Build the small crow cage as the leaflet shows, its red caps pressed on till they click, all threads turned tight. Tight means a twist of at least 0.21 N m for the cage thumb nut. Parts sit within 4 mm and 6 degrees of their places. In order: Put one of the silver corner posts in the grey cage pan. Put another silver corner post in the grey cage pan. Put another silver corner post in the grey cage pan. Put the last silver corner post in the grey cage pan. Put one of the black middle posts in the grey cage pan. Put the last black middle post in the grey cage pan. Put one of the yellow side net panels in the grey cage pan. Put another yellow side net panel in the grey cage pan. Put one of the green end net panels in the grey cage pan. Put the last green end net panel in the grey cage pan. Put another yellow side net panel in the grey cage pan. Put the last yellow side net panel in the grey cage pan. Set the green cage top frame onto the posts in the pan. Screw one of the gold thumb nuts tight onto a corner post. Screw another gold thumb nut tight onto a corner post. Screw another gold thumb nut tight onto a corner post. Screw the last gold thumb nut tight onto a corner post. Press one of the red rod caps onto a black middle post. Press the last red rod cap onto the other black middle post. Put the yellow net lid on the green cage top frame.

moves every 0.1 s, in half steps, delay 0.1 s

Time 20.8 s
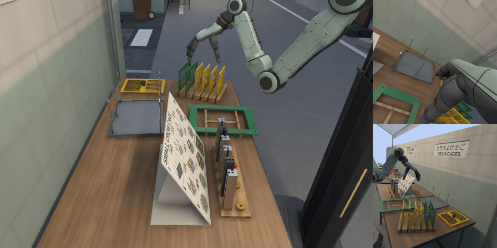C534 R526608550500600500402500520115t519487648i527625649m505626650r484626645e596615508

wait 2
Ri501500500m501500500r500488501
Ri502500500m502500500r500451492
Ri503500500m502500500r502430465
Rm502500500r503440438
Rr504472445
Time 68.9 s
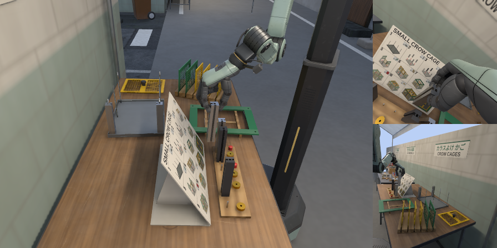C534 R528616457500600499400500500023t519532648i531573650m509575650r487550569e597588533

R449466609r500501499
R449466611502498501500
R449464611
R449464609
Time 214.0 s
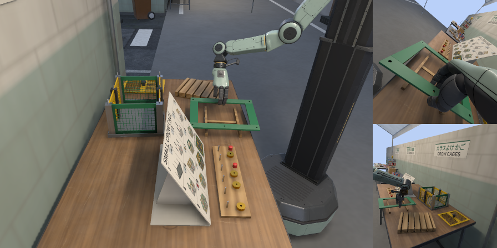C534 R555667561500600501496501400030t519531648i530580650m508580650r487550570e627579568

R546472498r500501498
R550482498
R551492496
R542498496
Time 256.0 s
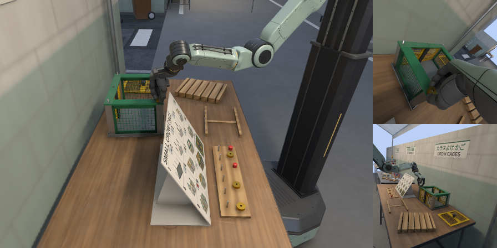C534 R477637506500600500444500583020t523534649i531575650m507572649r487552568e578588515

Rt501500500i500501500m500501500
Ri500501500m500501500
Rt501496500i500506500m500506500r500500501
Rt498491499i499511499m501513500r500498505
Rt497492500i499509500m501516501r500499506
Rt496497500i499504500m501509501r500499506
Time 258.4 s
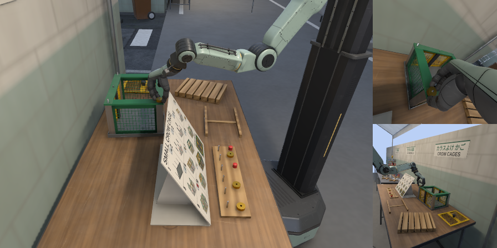C534 R477637506500600501422500563024t520531649i531575651m508574650r487548580e583594519

R500500500500516500500t500506499i500495499m500498499
R501502498500534500500t501519495i499489497m499493496r500500497
R499500497500548500500t502526493i498486496m499490495r500500496
R500500500500556500500t504526492i498487495m499488494
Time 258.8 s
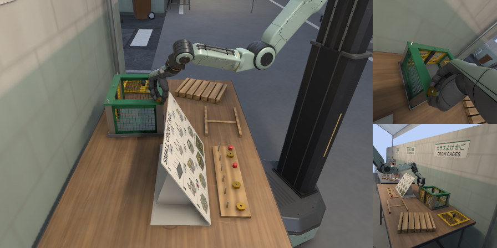C534 R477637506500600501434500575020t517533648i531573650m508572649r487548578e581591517

R500500500500560500500t507528491i497486494m500487494r500500496
R500500500500560500500t509531490i497484494m500487494
R500498500499554497500t512532489m499486493r500500497
R502498501499548497500r500501497
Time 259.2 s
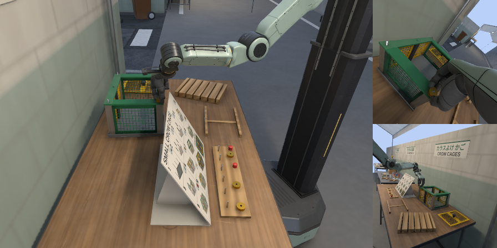C534 R477637506500600500473500596017t512535647i532570649m509572649r487548574e571580511

R502498501500530500500t515531489m499483493r500501497
R504498502500512500500
Rt518531489i495487495m499483492r500501497
hold
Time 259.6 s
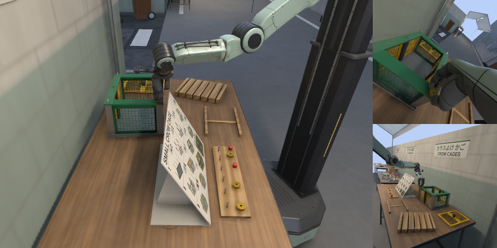C534 R477637506500600500490500599016t511536647i533569649m509573650r487549571e563571508

Rt519531488i495486494m498482491r500501498
Rt520531489r500502499
hold
Rt520532488i496485494
hold
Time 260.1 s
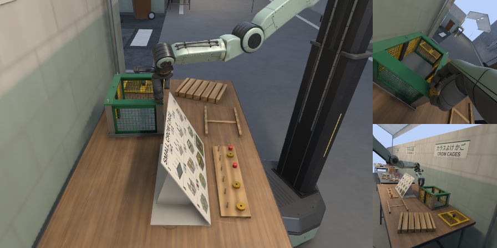C534 R477637506500600500490500599018t513535648i531571650m508573649r487552568e563571508

Rt520532488m499483492
hold
Ri497482493m499486493
Rt510519495i498490497m499492497
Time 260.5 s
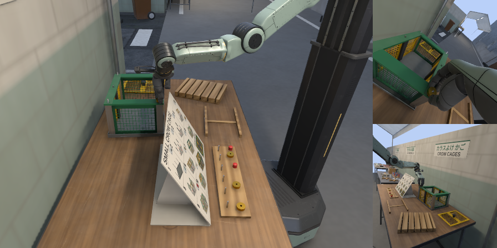C534 R477637506500600500490500599018t516535648i531572650m508571649r487552568e564571508

R497498501t501502500i500499500m500499500
R497496501t500499500i500501500m500501500
hold
R498498499t501500499i500501499m500501499
Rt501500500i500501500m500501500
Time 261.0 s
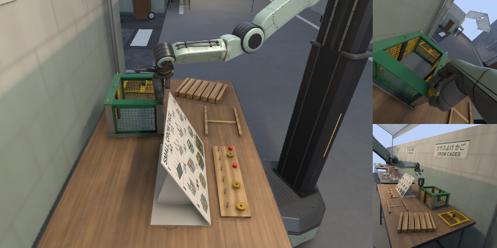C534 R477637506500600500490500600022t515532648i531574650m508572649r487552568e564571508

R501494498t501497500i500505500m500504500
R505486498t503494500i500509500m500511500r500498505
R512480497500498500500t504493500i500510500m500512500r500499506
R527476495500492500500t503497500r500499506
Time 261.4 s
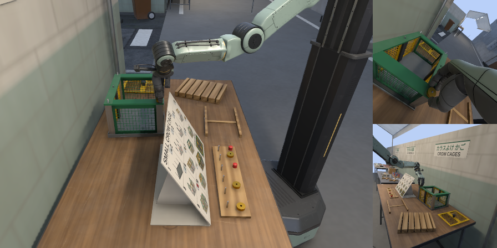C534 R477635506500600500491500600030t516529648i531578650m508577649r487551569e564572508

R537474491500486500500r500499506
R547478490501484498500r500498505
R555484487501482498500r500498504
R562490486500478500500
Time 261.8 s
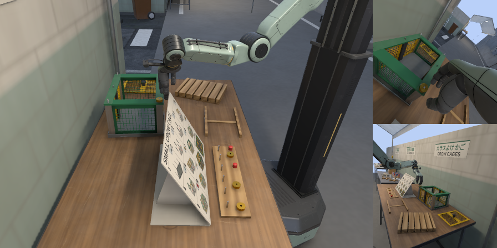C534 R485630504500600500482500598041t519526648i531585650m508586649r487549577e573582509

R567492486500476500500m500500501r500500501
R576494481501474498500r500500501
R584494478501470498500
R589494477500466500500
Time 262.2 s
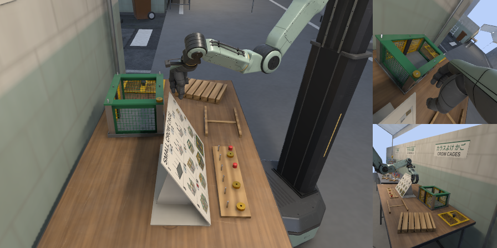C534 R500628500500600500464500593041t519526648i531585650m508586650r487548579e588594512

R595494473500460500500
R604494468501454498500
R603508461501452498500
R595528455501450498500
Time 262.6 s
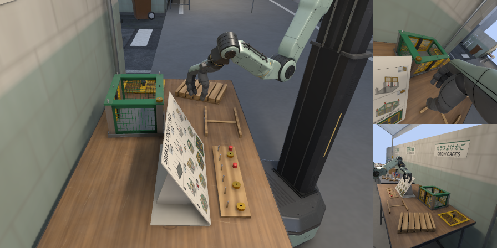C534 R521626494499600500438500578041t519526648i531585650m508586650r487548580e608605517

R582556451501450498500
R570582447499452497500
R561598443498454499500
R554602439498456499500
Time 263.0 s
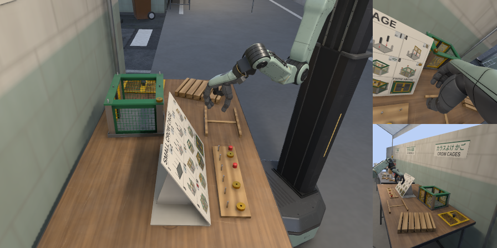C534 R539637484500600501414499550041t519526648i531585650m508586650r487548580e626611526

R548602437498458499500
R542600436498460499500
R532588447498466499500
R524572460496476500500
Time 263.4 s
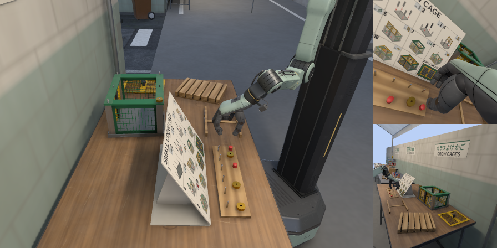C534 R550659470500600501402500520041t519526648i531585650m508586650r487548580e635613533

R514550476496486500500
R506530492
R501514498
R500504500500500500500
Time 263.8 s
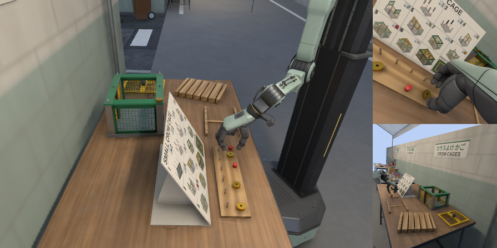C534 R554670465500600500400500508041t519526648i531585650m508586650r487548580e637613535

hold
hold
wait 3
R501508498
R501516498
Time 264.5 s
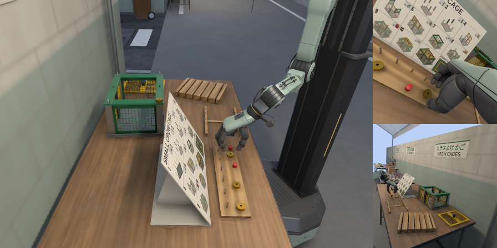C534 R554671465500600500400500508041t519526648i531585650m508586650r487548580e637613535

R500526500
R498530499
R500526500
R500518500
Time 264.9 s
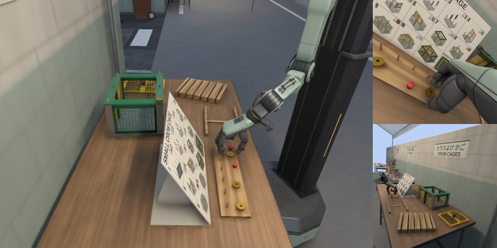C534 R554676464500600500400500508041t519526648i531585650m508586650r487548580e636613534

hold
hold
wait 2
Rt501503501i500496500m500496500
Rt501504501i500495500m500494500
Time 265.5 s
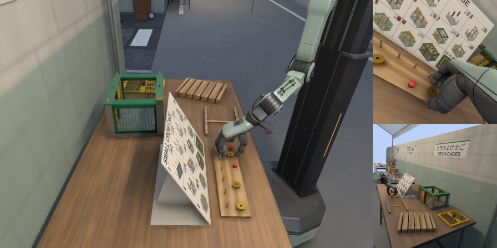C534 R554678464500600500400500508041t519526648i531585650m508586650r487548580e636613534

Rt500504500i500495500
Rt500506500i500494500m500494500
Rt500505500i500495500m500494500
Rt500505500i500494500m500494500
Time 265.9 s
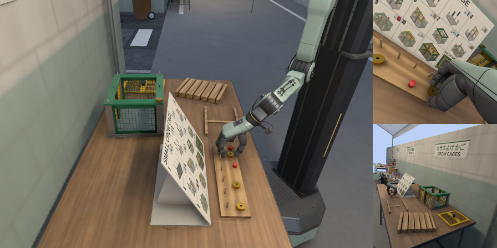C534 R554678464500600500400500508030t519531649i531579650m508580650r487548580e636613534

Rt500505500i500494500m500494500
Rt500501500i500499500m500494500
Rt501508498i499497499m500497498r500500499
Rt502516495i498494497m500495496r500500497
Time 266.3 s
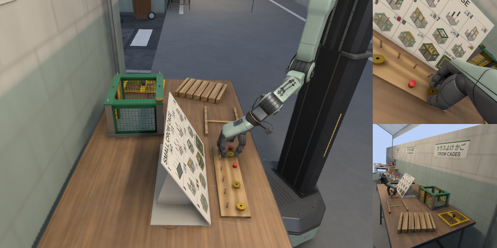C534 R554678464500600500400500508022t519533650i531575651m508573651r487548580e636613534

Rr500500496
Ri499493498
R500494500t501512497i499492498m500494498r500500496
R500480500
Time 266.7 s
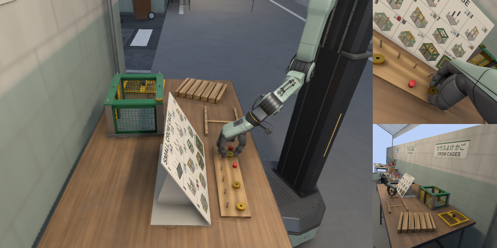C534 R554678464500600500400500508020t520535648i531576650m508574649r487548576e636613534

R496462505r500500497
R491446514500498500500r500501497
R478440532500494500500
R460444556500490500500t501515496i499491497m500493497r500501497
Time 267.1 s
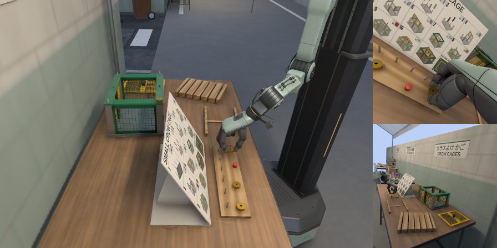C534 R553671466500600500400500507020t520535648i531575650m508574650r487549572e637613535

R445452576500486500500t501517495r500501497
R438462586500484500500t502518495i498490497m499492497
R435468588500486500500r500501498
R435468588502486501500t503518495r500502499
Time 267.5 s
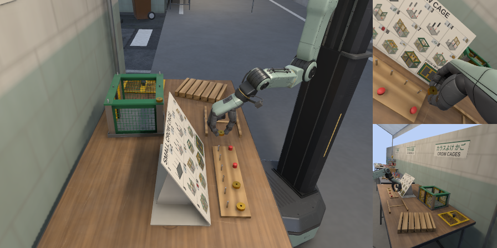C534 R542660481500600499400500497020t519535648i532575650m508574650r487550569e639613539

R438470588502484501500
R437468589501484503500
R433468592502484501500
R431466596502484501500
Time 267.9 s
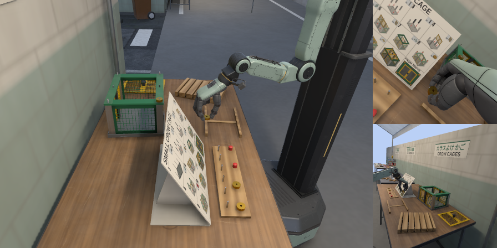C534 R528653501500600499401500486019t519536648i531575650m507573649r487552567e636613538

R430466599502482501500
R429466601502482501500
R426464602502482501500
R426464602502482501500
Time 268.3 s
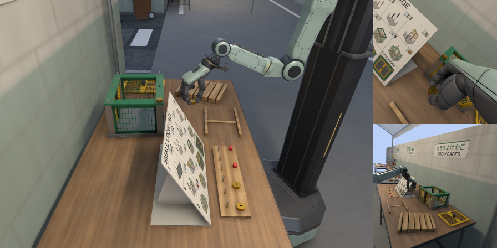C534 R512646522500600499404500472019t519536648i531575650m507573649r487552567e622612539

R426464602502482501500
R429464601502484501500
R429464601500484500500
R427464600500482500500
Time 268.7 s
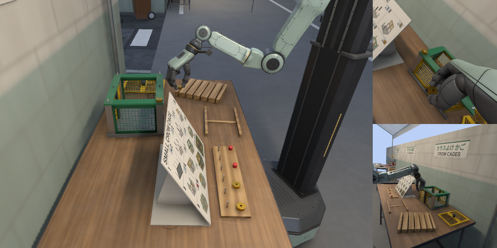C534 R496638545500600500409500459019t519536648i531575650m507573649r487552567e602606547

R426462602502482501500
R431466596502484501500
R438470588502486501500
R449480573502488501500
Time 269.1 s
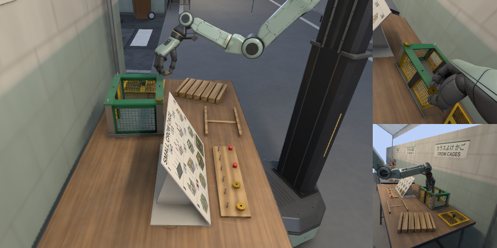C534 R480630567501600500415500447019t519536648i531575650m507573649r487552567e581592560

R463492553499490502500
R478502532499494502500
R491506514
R499508502
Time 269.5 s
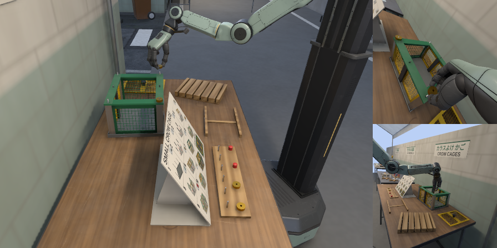C534 R471628580501600499420500440019t519536648i531575650m507573649r487552567e571580569

hold
hold
hold
Ri498489496
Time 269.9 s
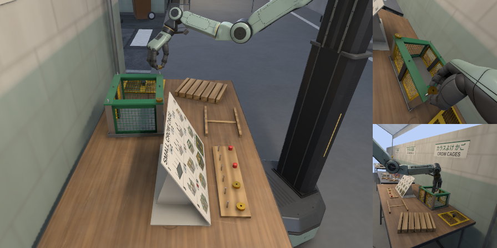C534 R471629580500600500420500440019t519536648i531575650m507573649r487552567e571580569

hold
hold
hold
R499502502
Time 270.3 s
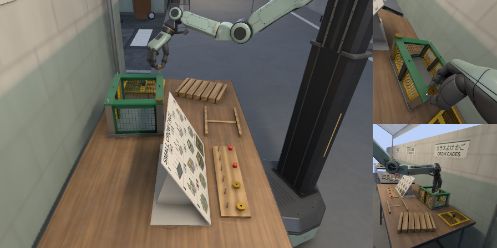C534 R471629580500600500420500440019t519535648i531575650m507573649r487552567e571580569

R500506504
R501508503
R500510500
R501512498
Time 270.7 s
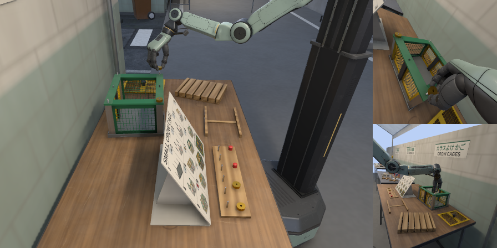C534 R471631581500600500420500440019t519535648i531575650m507573649r487552567e571580569

R500512500
R500512500
R500508500
R500508500
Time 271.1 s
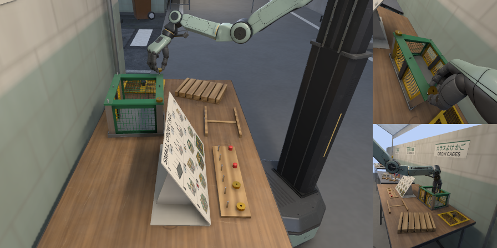C534 R471633581500600500420500440019t519535648i531574649m507573649r487552567e571580569

R501512498
hold
hold
hold
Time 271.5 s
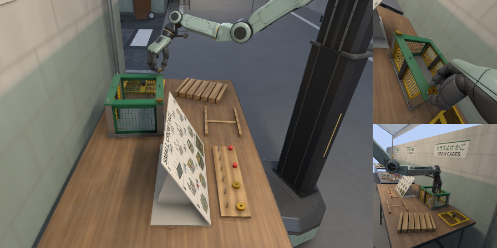C534 R471633581500600500420500440019t519535648i531574649m507573649r487552567e571580569

hold
hold
hold
hold
R501500498
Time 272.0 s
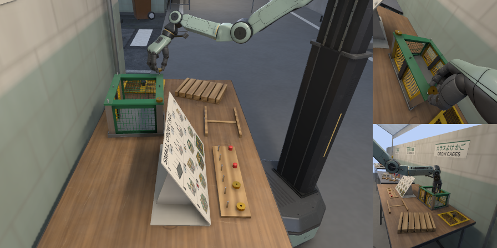C534 R471633581500600500420500440019t519535648i531574649m507573649r487552567e571580569

R501492498
R498486499
R500480500
R500482500
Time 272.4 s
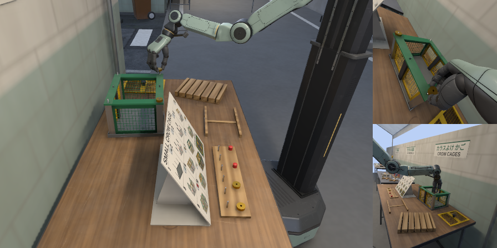C534 R470632580500600500420500440019t519535648i531574649m507573649r487552567e571580569

R500488500
R500494500
hold
hold
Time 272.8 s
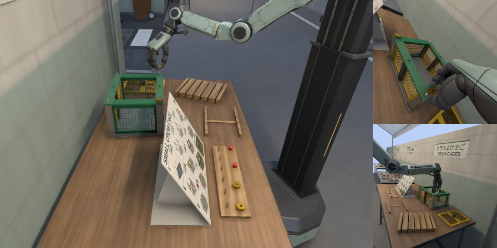C534 R470629580500600500420500440019t519535648i531574649m507573649r487552567e570580569

Rt504519494
hold
hold
hold
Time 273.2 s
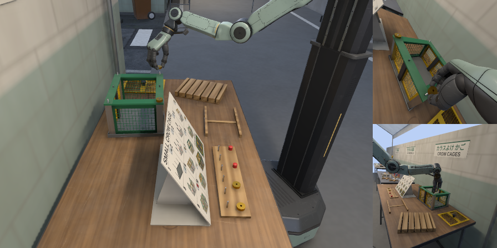C534 R471629581500600500420500440019t520536648i531575649m507573649r487552567e570580569

R501502498
R504506497
R504512497
R503518499
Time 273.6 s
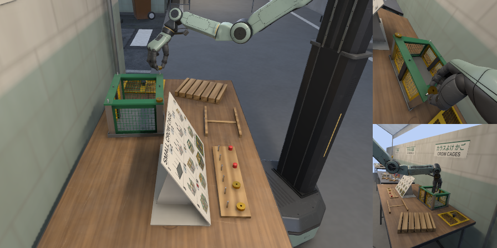C534 R471630580500600500420500440019t520536648i531575649m507573649r487552567e571580569

R500518500
R500512500
R500508500
R500508500
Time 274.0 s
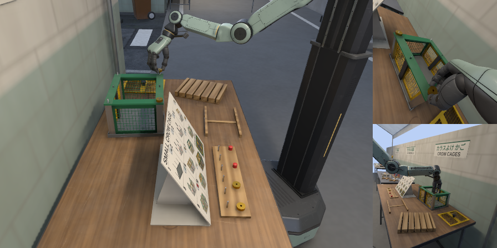C534 R471634580500600500420500440019t520536648i531575649m507573649r487552567e571580569

hold
hold
R500500500
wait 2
Rt502518495
hold
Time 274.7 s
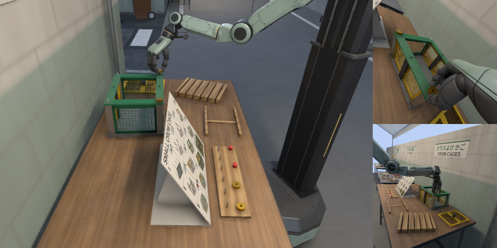C534 R471635580500600500420500440019t520536648i531575649m507573649r487552567e571580569

hold
R500506500t501509498i499494499m500497499
R500510500t501500500i500500501m500499500
R500508500i500501500m500501500
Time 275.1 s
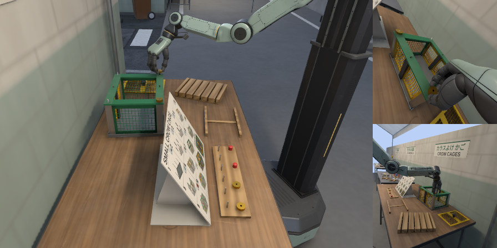C534 R471635580500600500420500440020t519535648i531575650m507573650r487552567e571580569

R500506500t500499500
Ri500501499m500501499
Rt500499500i500501500m500502500
Rt500496500i500505500m500506500r500500501
